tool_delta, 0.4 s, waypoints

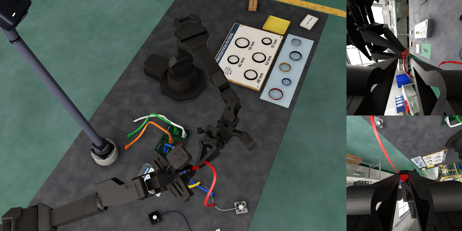R -13 898 382, 62 62 48, -59 -4 81, 13. L 12 903 398, -52 28 -81, 21 96 20, 22. Camera 1234, -6 85 53, 100 7 0

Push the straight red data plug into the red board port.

R500500500500500500490 L501498503501500503495
